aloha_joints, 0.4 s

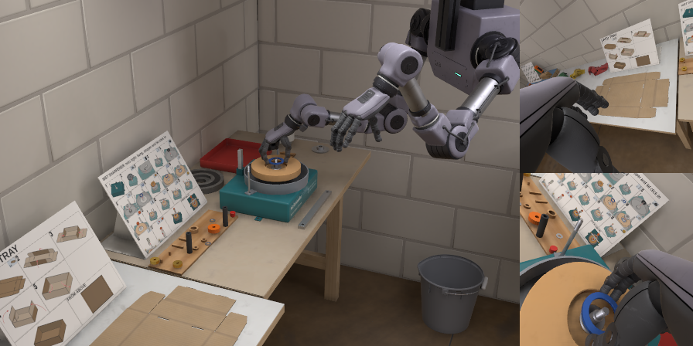R joints 15 -1 89 -12 -69 17, 567 -292 164, 0 0 -100, 96 -29 0, 51, tips 15 13 124, 23 79 125, 5 79 125, -11 41 64, -27 38 58. L joints 54 27 96 28 -112 3, 593 425 527, 0 0 -100, -100 0 0, 96, tips 15 12 123, 26 -105 124, 5 -106 125, -16 -106 122, -40 -102 103. Torso joints 663. Base. Camera 1286 1890 1202, -26 -86 -43, -96 29 -1
[0.936, 0.471, 1.683, 0.490, -1.961, 0.055, 1.00, 0.015, 0.012, 0.123, 0.026, -0.105, 0.124, 0.005, -0.106, 0.125, -0.016, -0.106, 0.122, -0.040, -0.102, 0.103, 0.266, -0.020, 1.555, -0.205, -1.204, 0.305, 0.53, 0.015, 0.013, 0.124, 0.023, 0.079, 0.125, 0.005, 0.079, 0.125, -0.011, 0.041, 0.064, -0.027, 0.038, 0.058, 0.663, 0.000, 0.000, 0.000]

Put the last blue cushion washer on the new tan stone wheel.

[0.936, 0.472, 1.683, 0.490, -1.961, 0.055, 1.00, 0.015, 0.012, 0.123, 0.026, -0.105, 0.124, 0.005, -0.106, 0.125, -0.016, -0.106, 0.122, -0.040, -0.102, 0.103, 0.261, -0.022, 1.548, -0.213, -1.188, 0.308, 0.51, 0.015, 0.014, 0.124, 0.023, 0.078, 0.125, 0.005, 0.080, 0.125, -0.011, 0.041, 0.064, -0.027, 0.038, 0.059, 0.663, 0.000, 0.000, 0.000]
